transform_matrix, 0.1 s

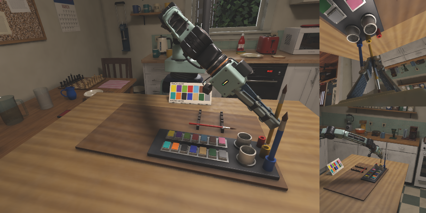R 735 378 149, 17 74 -65, -97 22 0, 8. Base. Camera 1168 230 383, -84 -30 -45, -32 95 -4
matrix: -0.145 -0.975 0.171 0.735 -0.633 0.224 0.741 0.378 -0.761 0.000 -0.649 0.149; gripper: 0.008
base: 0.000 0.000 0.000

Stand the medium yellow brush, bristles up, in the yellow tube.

matrix: -0.146 -0.975 0.170 0.734 -0.633 0.224 0.741 0.379 -0.760 0.000 -0.650 0.144; gripper: 0.000
